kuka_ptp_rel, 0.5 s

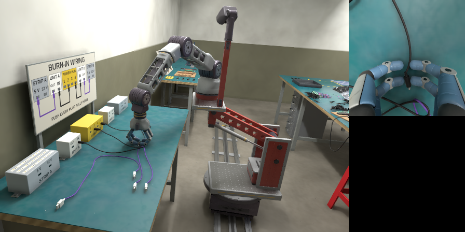R joints -60 63 68 -4 54 -114, 631 591 -1, 0 -10 -100, -100 6 -1, 11, tips 18 -14 131, 18 14 131, -18 14 130, -18 -14 130. Torso joints 409. Base. Camera 401 1726 570, 5 -94 -34, -99 -8 6

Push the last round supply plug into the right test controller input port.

GRIP(0.0)
SET_thumb({thumb_x 0.0, thumb_y 5.8, thumb_z 0.1})
SET_index({index_x 0.0, index_y -7.1, index_z -0.1})
SET_middle({middle_x 0.0, middle_y 1.2, middle_z -0.7})
SET_ring({ring_x 0.0, ring_y -1.4, ring_z -0.7})
